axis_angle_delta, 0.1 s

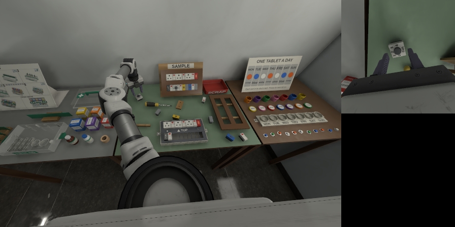R 909 192 64, -1 1 -100, 51 -86 -1, 52. Base. Head -4 53. Camera 244 -6 649, 61 -5 -79, -8 -100 0

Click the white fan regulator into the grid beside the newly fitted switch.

position: -0.2 0.0 -1.1; rotation: -0.03 0.02 1.00 0.5
base: 0.0 0.0 0.0
head: -0.1 0.0
